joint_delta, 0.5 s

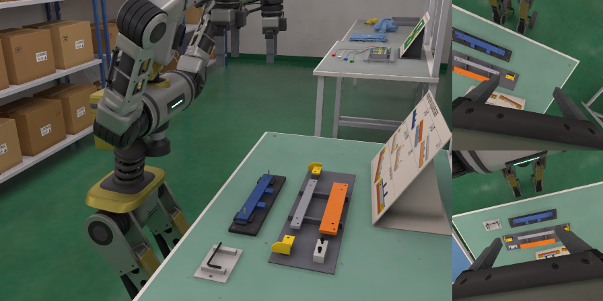R joints 154 17 -100 84 151 -106 71, 277 -34 418, 0 0 -100, 0 100 0, 110. L joints -7 135 42 100 -39 103 -135, 324 265 367, 3 -1 -100, -13 99 -1, 110. Torso joints 368. Base. Camera 652 -1183 650, -29 88 -38, 95 31 -1

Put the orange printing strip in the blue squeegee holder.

R500500500501500501500500 L626431348515465490587500 B500500500
